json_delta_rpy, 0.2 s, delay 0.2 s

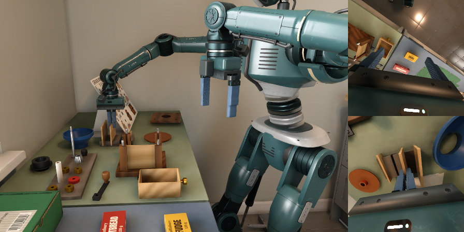R 539 -394 84, 0 1 -100, 94 -35 0, 5. L 378 174 281, 0 0 -100, 0 100 0, 110. Base. Camera 735 728 444, -38 -88 -28, -92 40 0

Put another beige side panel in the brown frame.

{"right": {"position": {"x": -0.2, "y": -0.1, "z": 17.0}, "grip": 0.00}}
